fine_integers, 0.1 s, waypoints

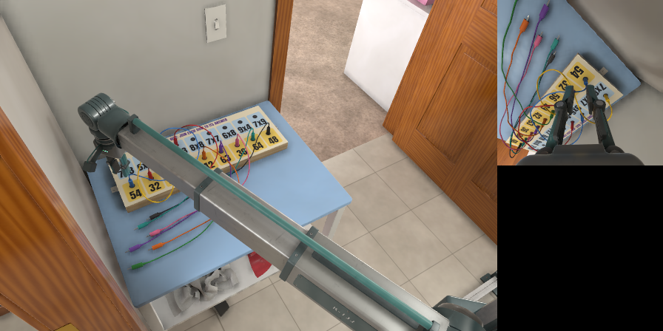R 859 -364 172, 1 0 -100, 99 -11 1, 22. Base. Camera 378 222 1030, 11 -62 -78, -98 -20 2
85887,-36430,17169,23349,20916,41,2169,0,0,0

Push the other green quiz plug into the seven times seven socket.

81889,-31174,16837,26267,18499,1752,2169,3,25,-2
